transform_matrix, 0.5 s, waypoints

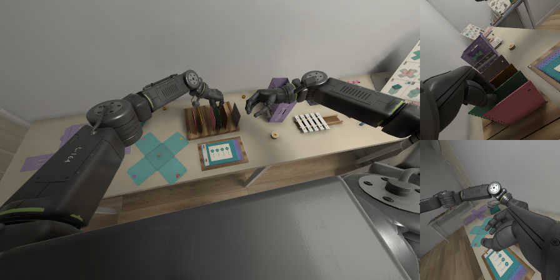R 399 -221 1059, -55 75 -38, 81 59 -1, 16, tips 13 25 105, 18 54 105, 3 54 105, -10 54 102, -23 56 92. L 569 -146 911, 0 -14 -99, -2 99 -14, 0, tips 12 -34 104, 20 -43 106, 5 -43 105, -8 -33 52, -17 -33 47. Base. Head -12 60. Camera 119 -16 1420, 49 -10 -87, -20 -98 0
right matrix: -0.215 0.807 -0.550 0.399 0.309 0.591 0.745 -0.221 0.927 -0.010 -0.376 1.059; gripper: 0.016; thumb: 0.013 0.025 0.105; index: 0.018 0.054 0.105; middle: 0.003 0.054 0.105; ring: -0.010 0.054 0.102; little: -0.023 0.056 0.092
left matrix: -1.000 -0.023 0.004 0.569 -0.023 0.990 -0.141 -0.146 -0.001 -0.141 -0.990 0.911; gripper: 0.000; thumb: 0.012 -0.034 0.104; index: 0.020 -0.043 0.106; middle: 0.005 -0.043 0.105; ring: -0.008 -0.033 0.052; little: -0.017 -0.033 0.047
base: 0.000 0.000 0.000
head: -0.205 1.048

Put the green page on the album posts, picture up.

right index: 0.018 0.053 0.105; middle: 0.003 0.053 0.106
left matrix: -1.000 -0.023 0.005 0.569 -0.023 0.990 -0.141 -0.146 -0.001 -0.141 -0.990 0.929; thumb: 0.014 -0.048 0.099; index: 0.018 -0.035 0.103; middle: 0.005 -0.037 0.102; ring: -0.008 -0.033 0.049; little: -0.018 -0.033 0.044
head: -0.206 1.047
